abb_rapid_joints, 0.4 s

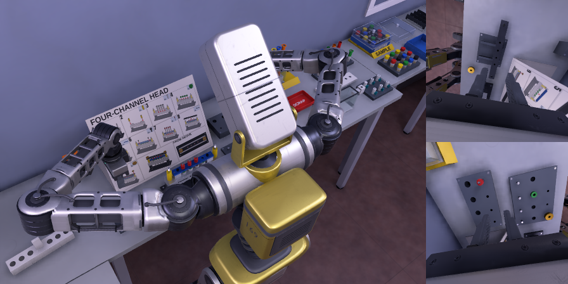R joints 97 52 -111 93 -87 74 -52, 473 -285 148, 0 0 -100, -100 -3 0, 27. L joints 105 67 -113 122 91 -79 -34, 364 272 187, 0 0 -100, 100 3 0, 36. Torso joints 467. Base. Camera -383 428 1216, 54 -37 -76, -53 -84 3
T_ROB_R: MoveAbsJ [96.5,52.3,-111.2,93.0,-86.7,73.7,-52.4], vmax, fine, tool0;
T_ROB_R: g_MoveTo 27.3;
T_ROB_L: MoveAbsJ [105.5,66.7,-113.1,122.0,90.5,-79.5,-34.1], vmax, fine, tool0;
T_ROB_L: g_MoveTo 36.1;
Set_torso [467.3];
Set_base [0.0,0.0,0.0];

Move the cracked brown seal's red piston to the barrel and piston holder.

T_ROB_R: MoveAbsJ [97.6,45.4,-109.5,105.6,-88.4,75.0,-33.0], vmax, fine, tool0;
Set_base [0.1,0.0,0.0];
